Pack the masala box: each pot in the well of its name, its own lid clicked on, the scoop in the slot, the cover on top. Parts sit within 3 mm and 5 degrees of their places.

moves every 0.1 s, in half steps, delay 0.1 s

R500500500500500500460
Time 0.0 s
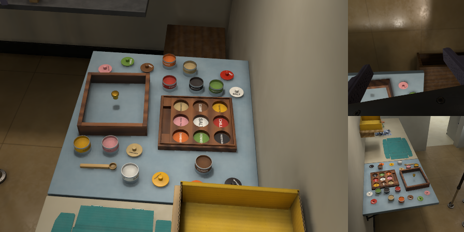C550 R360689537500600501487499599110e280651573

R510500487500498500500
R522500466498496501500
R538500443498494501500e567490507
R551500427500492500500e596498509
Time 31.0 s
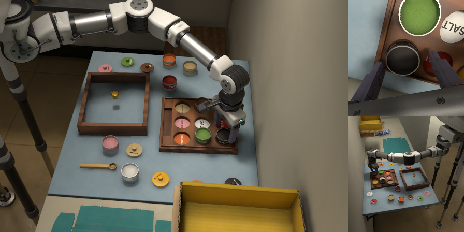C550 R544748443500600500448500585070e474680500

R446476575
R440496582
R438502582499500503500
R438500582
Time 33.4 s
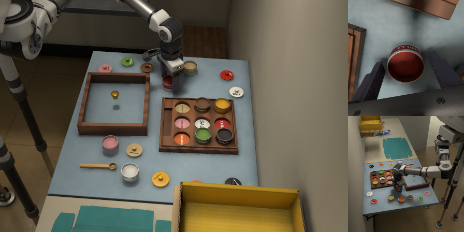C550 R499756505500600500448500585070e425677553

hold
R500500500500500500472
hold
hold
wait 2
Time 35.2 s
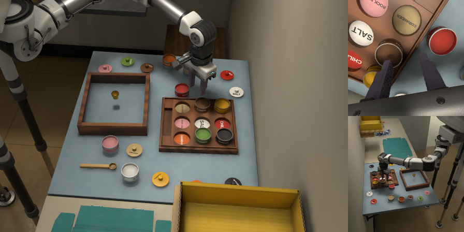C550 R524741480499600500431499573042e452672534

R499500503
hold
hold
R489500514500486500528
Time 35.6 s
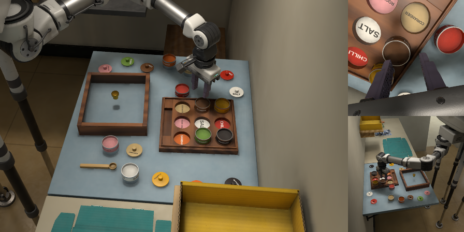C550 R525741479499600500431500572042e454672533

R474500529500470500500
R457500546500456500500
R449504553500444500500
R450520551500440500500
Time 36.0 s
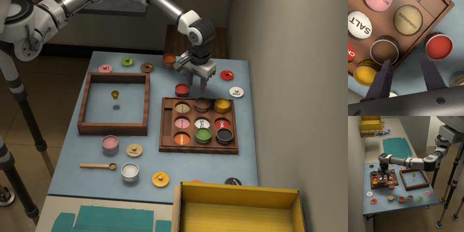C550 R520741485500600500418500557047e448671538

R456536544500442500500
R473540527500456500500
R490534511501470502500
R498520501501484502500
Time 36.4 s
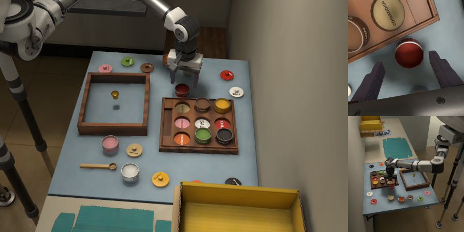C550 R511747494500600500402500520070e439671545

hold
hold
hold
R497512503
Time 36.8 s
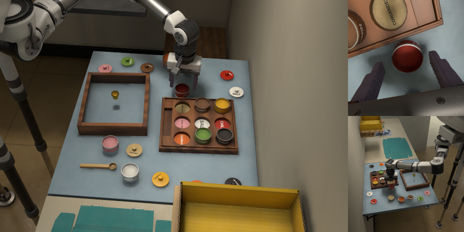C550 R511750494500600500401500513070e439672545

R495524504
R497530503
R500528500
R500518500
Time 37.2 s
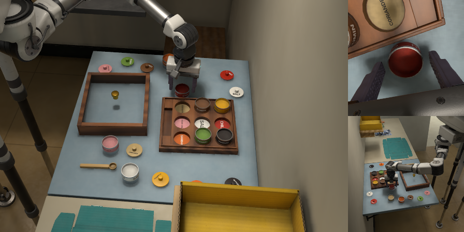C550 R511755495500600500401500513070e439674545

hold
R500500500
hold
R500500500500500500472
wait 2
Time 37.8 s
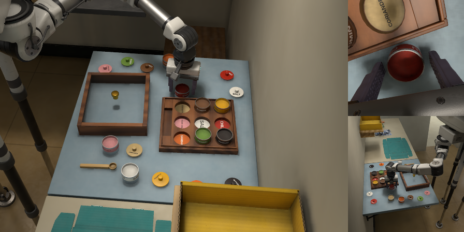C550 R511756495500600500401500513070e439675545

hold
hold
hold
R500496500
R500476500
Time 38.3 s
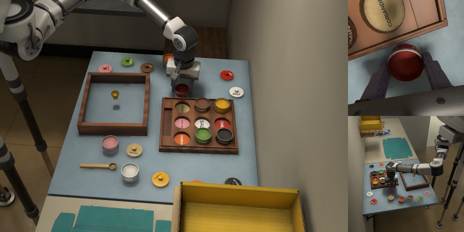C550 R510756495500600500401500513051e439675545

R500450500
R503424497
R512412488
R535436465
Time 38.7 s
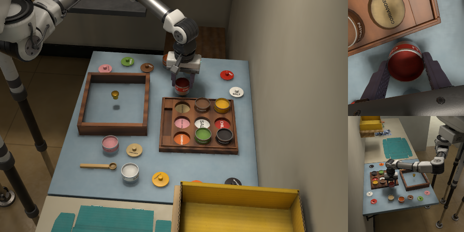C550 R511746494500600500401500513051e438670545

R558470439
R570492427
R574500425
R572502426
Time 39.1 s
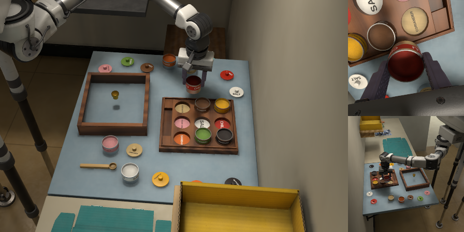C550 R521737483499600500401499513051e449667536

R571504424
R572508426
R567514430
R550522449
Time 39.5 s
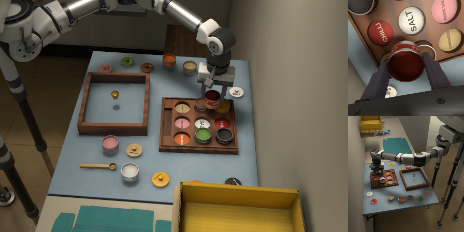C550 R537738467499600500401499513051e464671519

R531524471
R515516489
hold
R500500500
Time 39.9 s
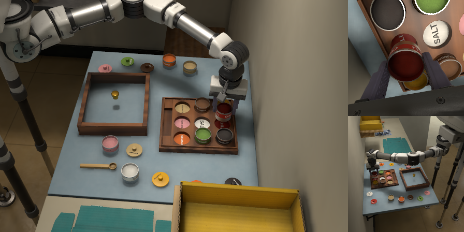C550 R544742459499600500401499513051e470674509

hold
R500502500
R501514497
R501528497
R501538497
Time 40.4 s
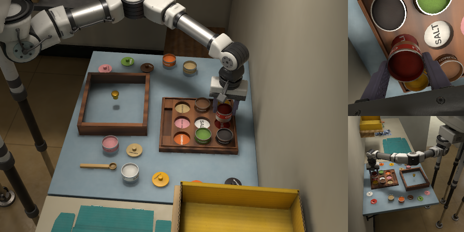C550 R545744459500600500401500513051e470675509

R500544500
R500538500
R500530500
R500516500
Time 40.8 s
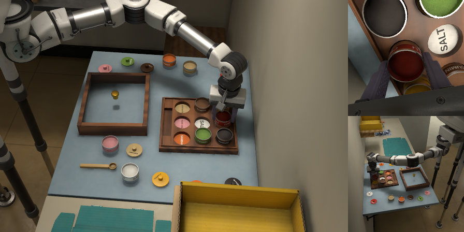C550 R545752459500600500401500513051e471679509

hold
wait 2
R501502502500500500519
hold
hold
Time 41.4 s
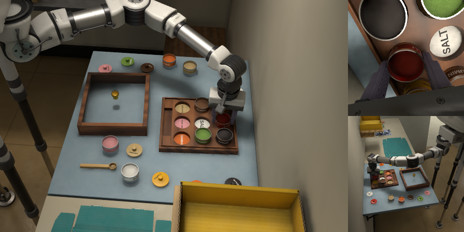C550 R545754459500600500401500513051e471680509

R500502500
hold
hold
R500498500
R500476500
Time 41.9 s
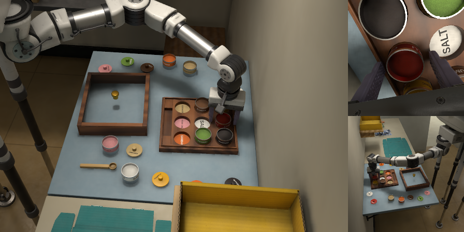C550 R545754459500600500401500513070e471680509

R498454505500502500500
R487452534500506500500
R472464570500510500500
R465482592500512500500
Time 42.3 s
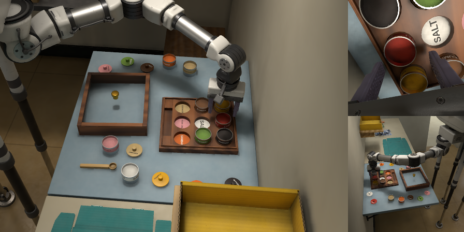C550 R543746464500600500401500516070e469676512

R460494597500514500500
R461498599500516500500
R462500600500516500500
R460500601499516503500
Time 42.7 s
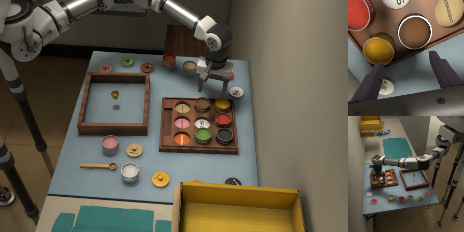C550 R534744485501600500404501527070e458673528

R459500599499516503500
R461502599500516500500
R461506599500516500500
R461510599500514500500
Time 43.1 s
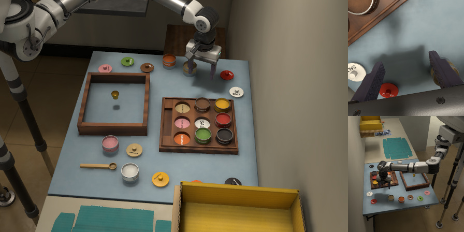C550 R526745507500600500408501538070e445673541

R463514593500514500500
R473520571500512500500
R484522542501508502500
R493516518503504501500
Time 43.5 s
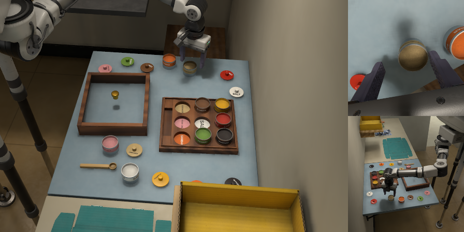C550 R519748524500600499412501547070e433675549

hold
R500500500500500500500
hold
R500502500
R496514502
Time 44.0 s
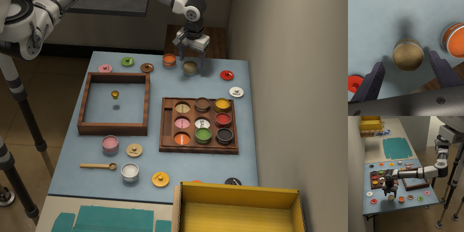C550 R518749526500600500412500548070e433676549

R495526504
R497532503
R498528501
R500518500
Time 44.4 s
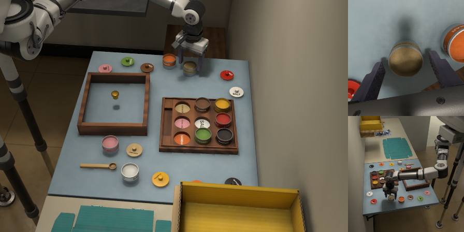C550 R518754526500600500412500548070e432678550

R500506500
hold
hold
R500500500500500500472
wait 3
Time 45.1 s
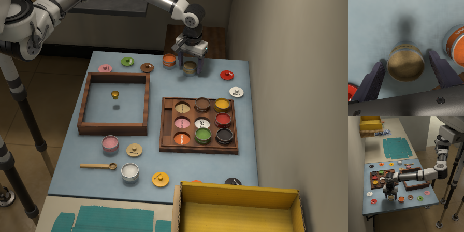C550 R518756526500600500412500548070e432679550

hold
hold
hold
hold
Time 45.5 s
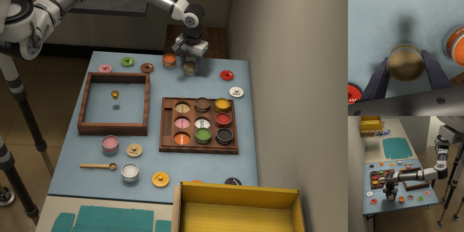C550 R518756526500600500412500548051e432679550

R500486496
R499462492
R497444473500506500500
R492436442500516500500
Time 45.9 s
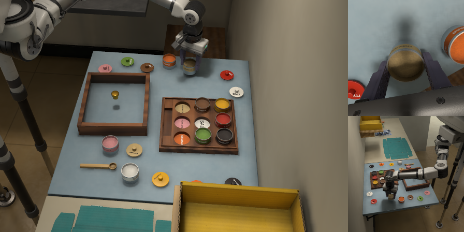C550 R517751525500600500412500548051e432677550

R488446415500522500500
R488464400500524500500
R488482394500526500500
R487492392498526501500
